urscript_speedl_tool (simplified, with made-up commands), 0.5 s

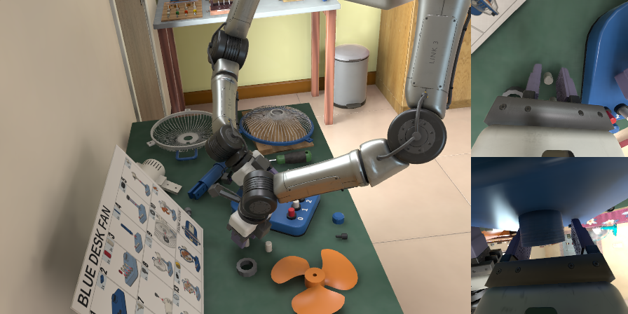R 28 757 967, 65 71 -29, 41 0 91, 70. L -48 783 840, -26 93 27, 68 -2 73, 29. Base. Camera 812, -5 55 83, 100 9 0

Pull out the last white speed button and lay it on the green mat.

right: speedl(in_tool([0.000, 0.000, 0.000, 0.00, 0.00, 0.00]), a=5)
right: rq_move(66)
left: speedl(in_tool([-0.004, 0.091, -0.103, -0.20, -0.03, 0.55]), a=5)
left: rq_move(177)
set_base([0.000, 0.000, 0.000])
